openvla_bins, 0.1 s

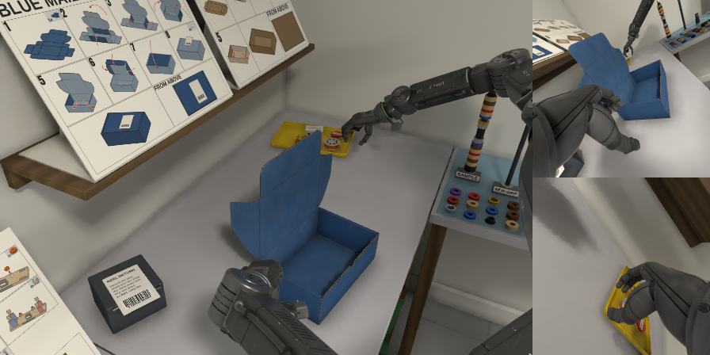R 280 -119 1405, -17 72 67, -96 -29 6, 35, tips 13 17 104, 20 64 105, 5 64 105, -8 34 55, -18 33 50. L 17 210 777, 19 67 72, -7 74 -67, 60, tips 13 -3 104, 18 -75 105, 3 -76 105, -11 -77 102, -23 -78 91. Base. Camera 1507, 0 -84 -54

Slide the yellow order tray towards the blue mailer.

129 128 139 129 130 130 126 128 128 128 128 128 128 128 128 128 128 128 128 128 128 128 128 128 128 128 128 128 190 128 128 128 128 128 128 128 128 128 128 128 128 128 128 128 128 128 128
